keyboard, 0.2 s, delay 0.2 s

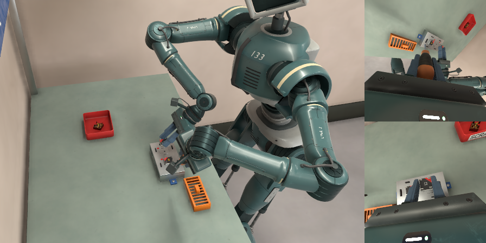R -23 905 1008, -68 71 -19, -28 0 96, 31. L 45 773 784, -16 82 55, -47 -55 69, 29. Base. Camera 1000, 3 63 78, 100 -4 0

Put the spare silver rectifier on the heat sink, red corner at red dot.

R> f10 x6 L> x29
